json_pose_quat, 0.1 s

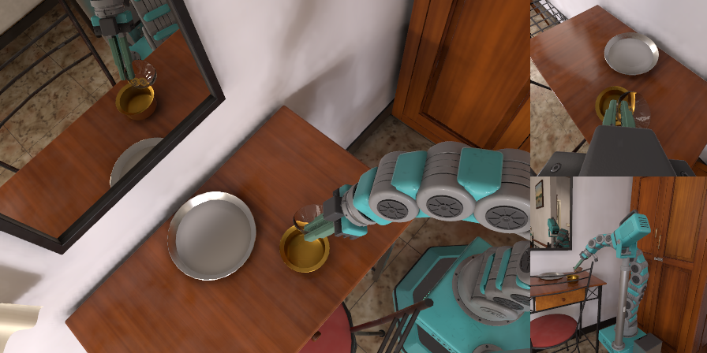R 392 264 877, 40 44 -80, 68 -73 -6, 8. Camera 202 403 1687, 38 -18 -91, -71 -69 -16
{"arm": {"position": [0.392, 0.264, 0.877], "rotation": [0.140, -0.887, -0.341, -0.280], "gripper": 0.008}}

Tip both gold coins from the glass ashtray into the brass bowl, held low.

{"arm": {"position": [0.366, 0.302, 0.879], "rotation": [0.208, -0.892, -0.325, -0.237], "gripper": 0.000}}
